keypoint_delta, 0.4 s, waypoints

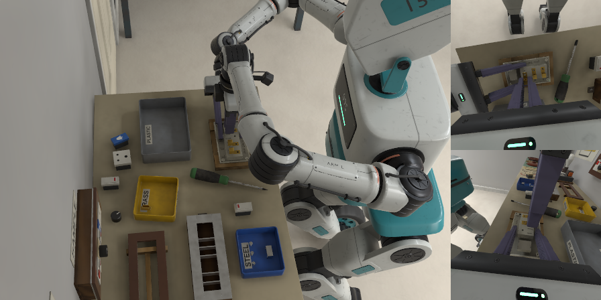R 83 1214 955, 11 51 -85, -99 0 -13, 50. L 74 1168 946, 0 100 0, 13 0 -99, 11. Base. Camera 1243, 4 80 59, 100 -5 0

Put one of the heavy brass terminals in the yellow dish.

R501507500500503503500504503 L441488447488501513492500492 B500500500
